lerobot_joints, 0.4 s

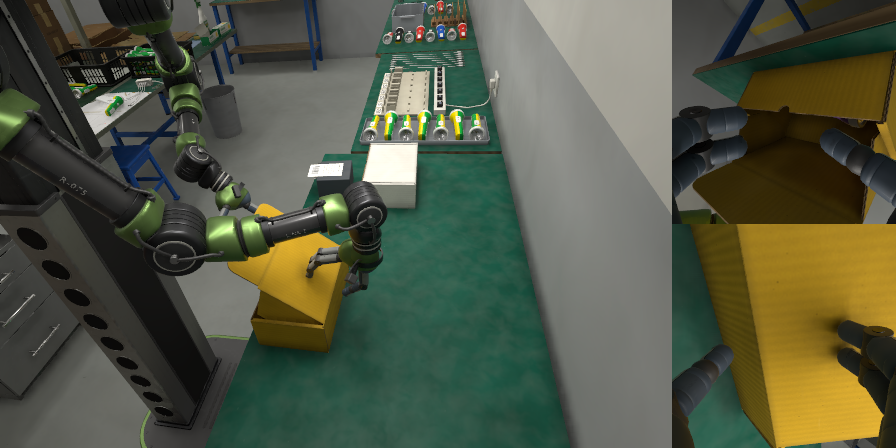R joints -23 23 71 0 -94 -156, 471 -15 113, -65 2 -76, -76 2 65, 81, tips 0 -49 145, 12 49 147, -12 49 147. L joints -65 -53 129 -49 -60 -24, 239 87 138, 41 -64 -65, 65 71 -28, 50, tips 0 34 131, 12 -33 133, -12 -33 132. Torso joints 718. Base. Camera 669 -631 796, -20 75 -63, 98 17 -11
{"right_j1.pos": -22.7, "right_j2.pos": 22.5, "right_j3.pos": 70.7, "right_j4.pos": 0.3, "right_j5.pos": -93.7, "right_j6.pos": -155.8, "right_grip.pos": 64, "right_thumb_x.pos": 0.0, "right_thumb_y.pos": -48.7, "right_thumb_z.pos": 145.5, "right_index_x.pos": 11.5, "right_index_y.pos": 48.5, "right_index_z.pos": 146.8, "right_middle_x.pos": -11.5, "right_middle_y.pos": 49.4, "right_middle_z.pos": 146.9, "left_j1.pos": -65.2, "left_j2.pos": -52.8, "left_j3.pos": 128.8, "left_j4.pos": -48.6, "left_j5.pos": -60.5, "left_j6.pos": -24.4, "left_grip.pos": 40, "left_thumb_x.pos": 0.0, "left_thumb_y.pos": 34.2, "left_thumb_z.pos": 131.3, "left_index_x.pos": 11.5, "left_index_y.pos": -33.1, "left_index_z.pos": 132.5, "left_middle_x.pos": -11.5, "left_middle_y.pos": -33.1, "left_middle_z.pos": 131.7, "t1.pos": 717.8, "forward.pos": 0.0, "left.pos": 0.0, "turn_left.pos": 0.0}

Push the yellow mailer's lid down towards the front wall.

{"right_j1.pos": -23.9, "right_j2.pos": 18.8, "right_j3.pos": 76.8, "right_j4.pos": -1.9, "right_j5.pos": -91.4, "right_j6.pos": -155.0, "right_grip.pos": 63, "right_thumb_x.pos": 0.0, "right_thumb_y.pos": -48.1, "right_thumb_z.pos": 145.3, "right_index_x.pos": 11.5, "right_index_y.pos": 47.9, "right_index_z.pos": 147.0, "right_middle_x.pos": -11.5, "right_middle_y.pos": 46.9, "right_middle_z.pos": 146.8, "left_j1.pos": -66.3, "left_j2.pos": -42.5, "left_j3.pos": 141.0, "left_j4.pos": -26.7, "left_j5.pos": -82.6, "left_j6.pos": -70.4, "left_grip.pos": 40, "left_thumb_x.pos": 0.0, "left_thumb_y.pos": 35.2, "left_thumb_z.pos": 131.2, "left_index_x.pos": 11.5, "left_index_y.pos": -33.3, "left_index_z.pos": 132.4, "left_middle_x.pos": -11.5, "left_middle_y.pos": -33.2, "left_middle_z.pos": 131.6, "t1.pos": 717.6, "forward.pos": -0.1, "left.pos": 0.0, "turn_left.pos": 0.0}
